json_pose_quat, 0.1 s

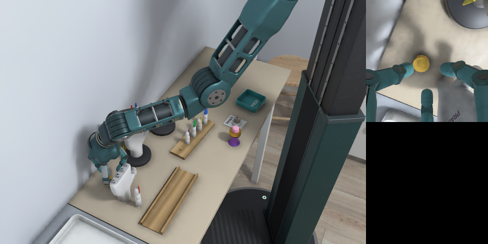R 564 74 59, 0 0 -100, -85 53 0, 44, tips 0 -31 152, 26 15 152, -26 15 152. Base. Camera 395 846 997, -6 -72 -69, -100 8 0
{"arm": {"position": [0.564, 0.074, 0.059], "rotation": [0.000, -0.484, 0.875, 0.000], "gripper": 0.044, "thumb": [0.000, -0.031, 0.152], "index": [0.026, 0.015, 0.152], "middle": [-0.026, 0.015, 0.152]}, "base": [0.000, 0.000, 0.000]}

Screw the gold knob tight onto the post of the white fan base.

{"arm": {"position": [0.566, 0.074, 0.047], "rotation": [0.002, -0.484, 0.875, -0.001], "thumb": [0.000, -0.030, 0.153], "index": [0.027, 0.015, 0.153], "middle": [-0.025, 0.015, 0.152]}}
